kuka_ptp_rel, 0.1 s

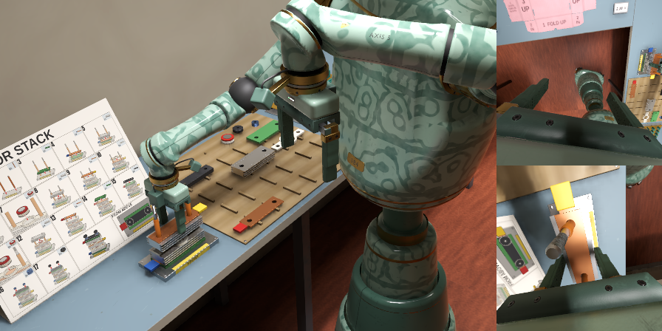R joints 40 22 -37 67 72 -109 -144, 507 -256 97, 0 1 -100, -35 94 0, 54. L joints 132 47 -110 99 158 -119 89, 427 255 527, 0 0 -100, 0 -100 0, 110. Torso joints 474. Base. Camera 880 987 1068, -36 -76 -54, -88 47 -8

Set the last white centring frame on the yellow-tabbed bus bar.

R: PTP_REL {A1 -0.50, A2 1.09, A3 0.42, A4 2.86, A5 1.70, A6 -2.41, A7 1.99}
L: PTP_REL {A1 0.07, A2 0.02, A3 0.00, A4 0.11, A5 0.03, A6 0.00, A7 0.08}
